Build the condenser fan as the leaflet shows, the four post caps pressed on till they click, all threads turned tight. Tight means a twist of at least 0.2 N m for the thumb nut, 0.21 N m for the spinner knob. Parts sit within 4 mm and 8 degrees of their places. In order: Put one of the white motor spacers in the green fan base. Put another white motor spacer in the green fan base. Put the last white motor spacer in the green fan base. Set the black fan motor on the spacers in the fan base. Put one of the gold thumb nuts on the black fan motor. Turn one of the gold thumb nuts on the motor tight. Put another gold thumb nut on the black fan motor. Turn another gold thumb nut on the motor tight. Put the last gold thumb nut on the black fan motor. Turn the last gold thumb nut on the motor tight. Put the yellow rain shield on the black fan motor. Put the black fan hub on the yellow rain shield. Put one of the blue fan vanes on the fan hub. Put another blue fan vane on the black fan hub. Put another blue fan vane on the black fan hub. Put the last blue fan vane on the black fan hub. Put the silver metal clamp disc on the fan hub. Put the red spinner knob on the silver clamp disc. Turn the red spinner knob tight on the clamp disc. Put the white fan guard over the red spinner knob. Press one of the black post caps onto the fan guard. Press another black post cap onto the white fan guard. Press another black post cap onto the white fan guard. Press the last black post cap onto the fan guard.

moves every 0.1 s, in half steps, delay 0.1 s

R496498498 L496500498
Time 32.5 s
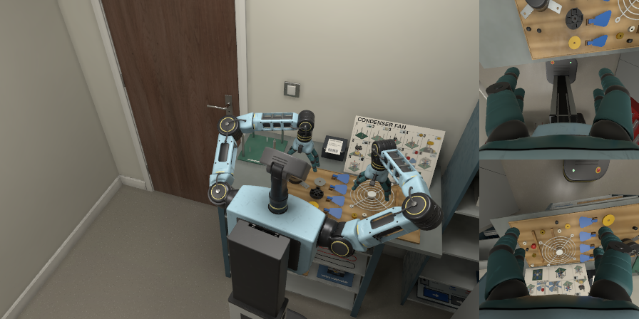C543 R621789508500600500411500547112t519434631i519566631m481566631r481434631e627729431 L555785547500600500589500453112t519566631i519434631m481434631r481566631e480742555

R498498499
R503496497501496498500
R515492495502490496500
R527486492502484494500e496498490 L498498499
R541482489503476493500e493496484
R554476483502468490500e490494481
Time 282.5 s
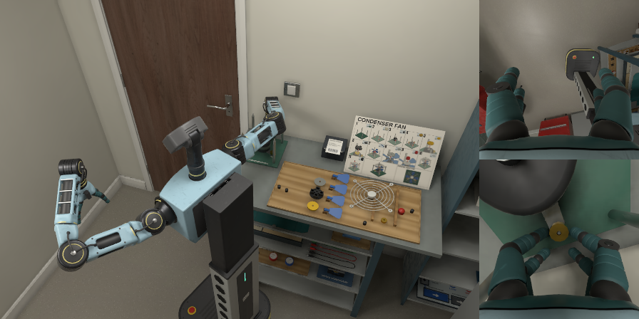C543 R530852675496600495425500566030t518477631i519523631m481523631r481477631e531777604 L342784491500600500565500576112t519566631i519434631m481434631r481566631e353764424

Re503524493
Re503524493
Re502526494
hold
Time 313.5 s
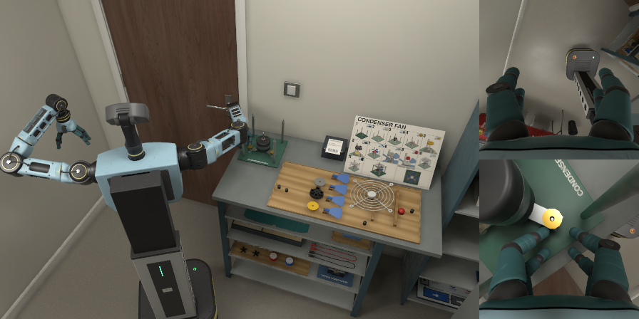C543 R494854656524591465418500443028t519478631i519522631m481523631r481478631e489786600 L294785593500600500599500517112t519566631i519434631m481434631r481566631e259764534

R527500470
R527500481
R521500496t500504500
R503498514t500505499
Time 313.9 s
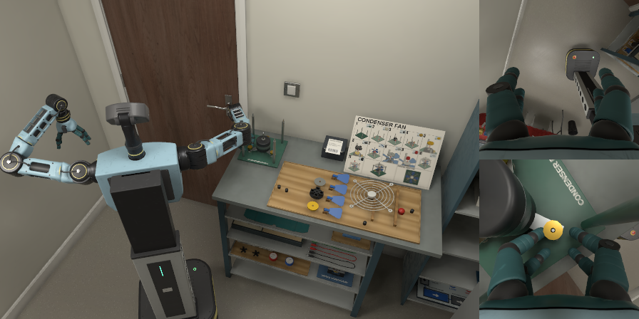C543 R498854653524591466418500443032t519475631i519522631m481523631r481478631e492785597 L295785593500600500599500517112t519566631i519434631m481434631r481566631e259764534

R485498526t500504500
R469498522t500501500
R468498511
R482498491t500499500
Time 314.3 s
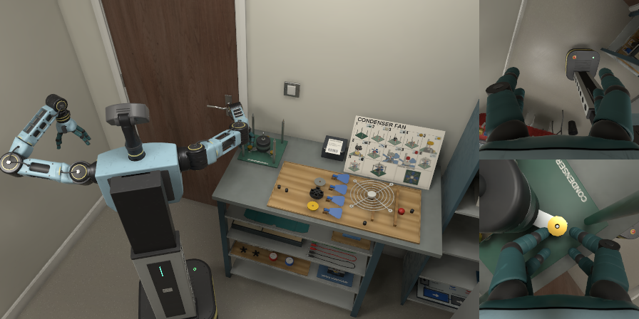C543 R496854656524591465417500444028t518479631i519522631m481523631r481478631e488786601 L294785593500600500599500517112t519566631i519434631m481434631r481566631e259763534

R503498477
R519500469
R527500470
R527500481
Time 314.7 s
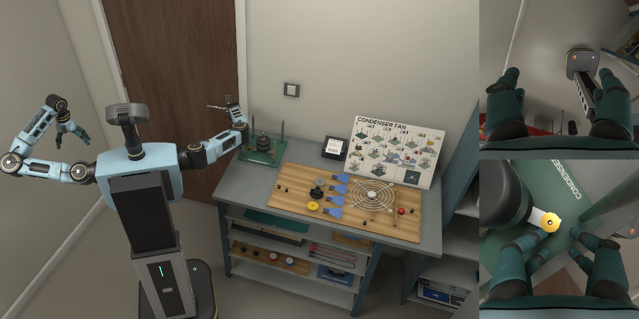C543 R496854654524591466418500443032t518475631i519522631m481523631r481478631e491785598 L294785593500600500599500517112t519566631i519434631m481434631r481566631e259764534

R519500497
R503498514t501505499
R485498526
R471498523
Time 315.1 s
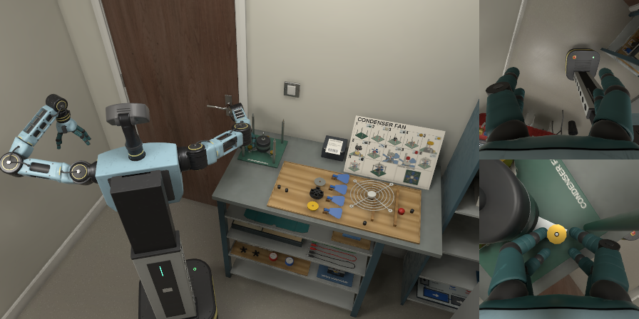C543 R499854654524591465418500443029t519478631i519522631m481523631r481478631e489786599 L295784592500600500599500517112t519566631i519434631m481434631r481566631e259763534

R468498509t500499500
R482498491
R503498477
R518500471
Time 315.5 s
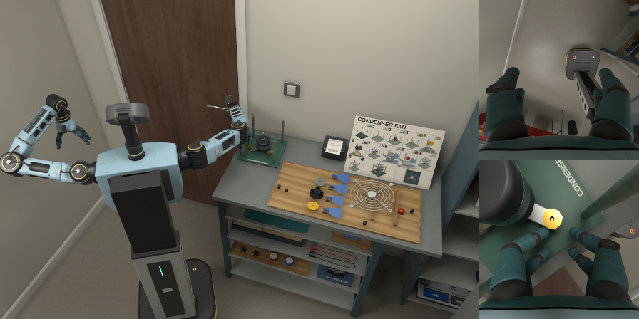C543 R494854656524591465418500443029t519478631i519522631m481523631r481478631e489786600 L294785593500600500599500517112t519566631i519434631m481434631r481566631e259764534

R527500470
R527500481
R521500496t501505500
R503498514
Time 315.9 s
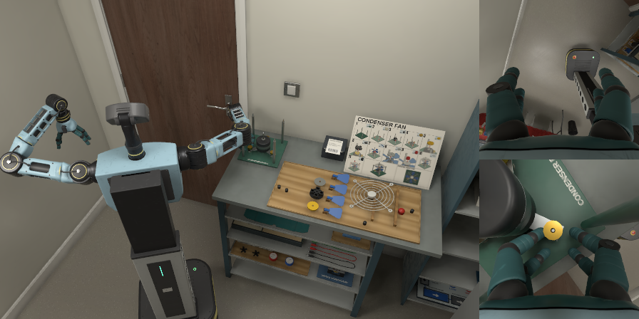C543 R498854653524591466418500443032t518475631i519522631m481523631r481478631e492785597 L295785593500600500599500517112t519566631i519434631m481434631r481566631e259764534

R485498526t500504500
R469498522t500501500
R466500510
R482498491t500499500
